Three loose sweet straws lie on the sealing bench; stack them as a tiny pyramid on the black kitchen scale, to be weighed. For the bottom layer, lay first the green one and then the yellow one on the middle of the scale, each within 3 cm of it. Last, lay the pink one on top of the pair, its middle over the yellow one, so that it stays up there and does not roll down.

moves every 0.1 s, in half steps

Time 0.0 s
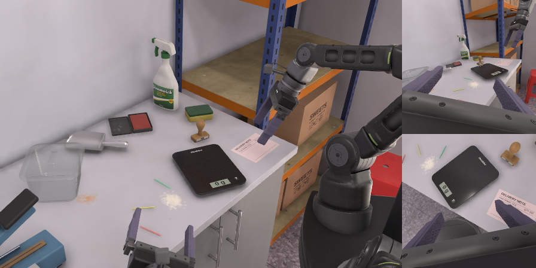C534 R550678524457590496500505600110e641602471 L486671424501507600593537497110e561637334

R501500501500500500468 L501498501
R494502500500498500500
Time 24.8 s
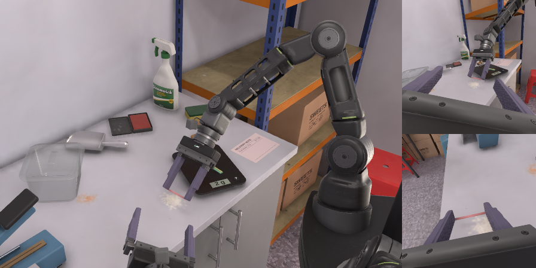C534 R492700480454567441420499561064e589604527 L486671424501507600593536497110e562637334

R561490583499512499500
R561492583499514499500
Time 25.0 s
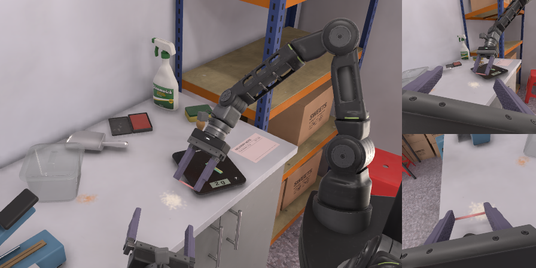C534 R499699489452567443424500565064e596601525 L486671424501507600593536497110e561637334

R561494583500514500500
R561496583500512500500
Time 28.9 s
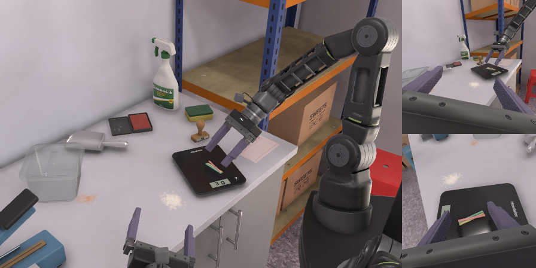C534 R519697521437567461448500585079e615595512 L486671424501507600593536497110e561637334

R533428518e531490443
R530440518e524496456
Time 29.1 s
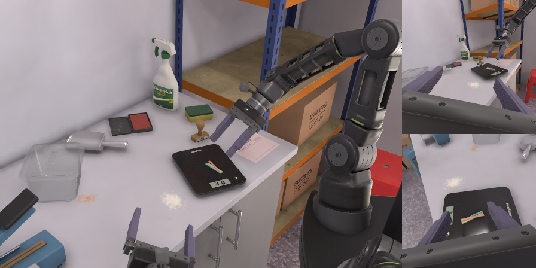C534 R523689523437567462448500586079e619594505 L486671424501507600593536497110e561637334

R523452514
R514466508
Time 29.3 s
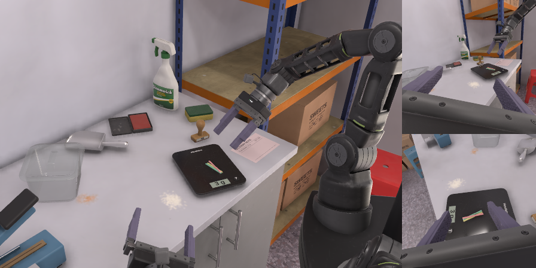C534 R525684524437567462448500586079e621594501 L486671424501507600593536497110e561637334

R510480504
R506490503
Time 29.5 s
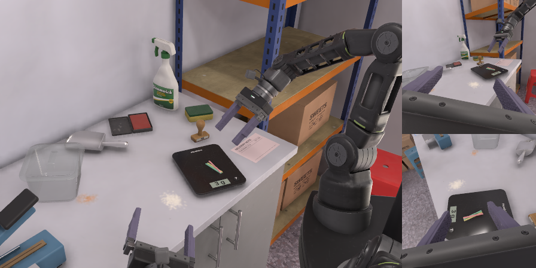C534 R526681525437567462448500585079e622594500 L486671424501507600593536497110e561637334

R501496501
hold
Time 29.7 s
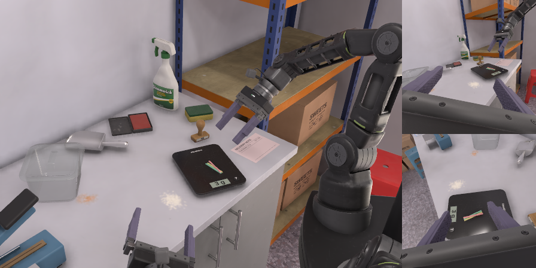C534 R526681525437567461448500585079e622594500 L486671424501507600593536497110e561637334

hold
hold
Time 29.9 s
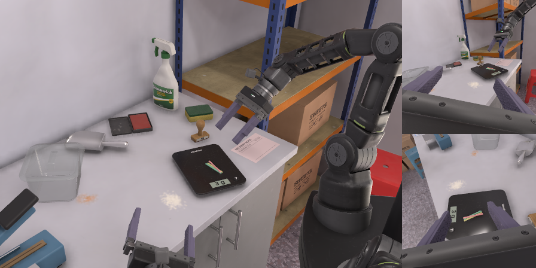C534 R526681525437567461448500585079e622594500 L486671424501507600593536497110e561637334

hold
hold
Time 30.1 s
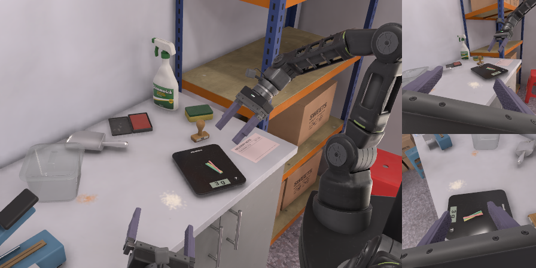C534 R526681525437567461448500585079e622594500 L486671424501507600593536497110e561637334

hold
hold
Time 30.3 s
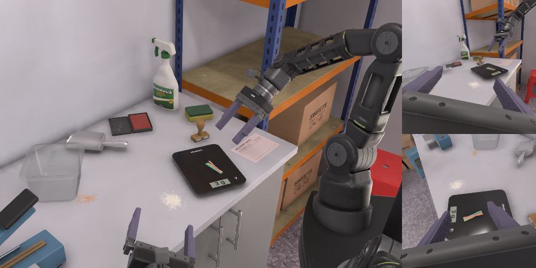C534 R526681525437567461448500585079e622594500 L486671424501507600593536497110e561637334

hold
hold
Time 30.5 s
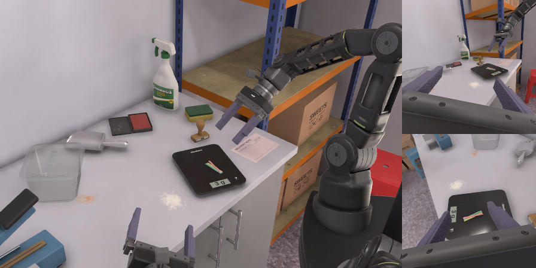C534 R526681525437567461448500585079e622594500 L486671424501507600593536497110e561637334

done
